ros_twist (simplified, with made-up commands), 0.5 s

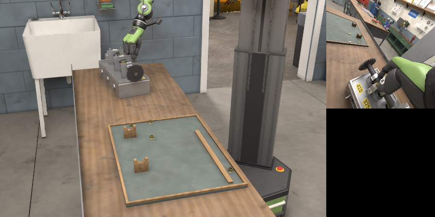R 418 -497 1019, 2 0 -100, 96 -27 2, 0, tips 8 37 124, 23 55 126, 7 45 69, -11 42 62. Base. Camera 1938 240 1562, -84 -33 -43, -36 93 -1

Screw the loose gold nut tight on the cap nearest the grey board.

twist: {linear: {x: 0.000, y: 0.000, z: 0.000}, angular: {x: 0.00, y: 0.00, z: 0.00}}
gripper: {position: 0.000}
thumb: {thumb_x: 0.007, thumb_y: 0.001, thumb_z: -0.003}
index: {index_x: -0.009, index_y: 0.002, index_z: -0.001}
middle: {middle_x: 0.000, middle_y: 0.000, middle_z: 0.000}
ring: {ring_x: 0.000, ring_y: 0.000, ring_z: 0.000}
cmd_vel: {linear: {x: 0.000, y: 0.000}, angular: {z: 0.000}}
